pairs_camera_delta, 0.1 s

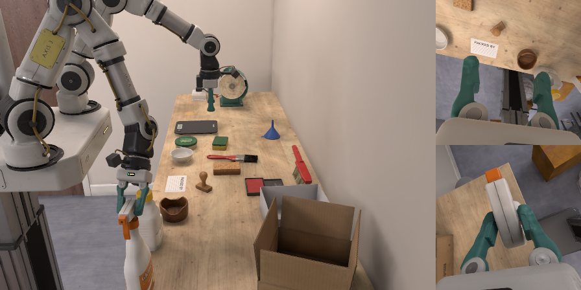R -203 148 901, -9 96 -26, -99 -5 15, 24. L -23 -138 1306, 2 91 41, 2 41 -91, 72. Camera 768, -2 -91 -41

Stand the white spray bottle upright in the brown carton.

R: position x=+2 y=-32 z=-14 rotation rx=-0.1 ry=-4.4 rz=-2.0 grip=-24 | L: position x=-1 y=+0 z=-1 rotation rx=+0.0 ry=+0.1 rz=-0.1
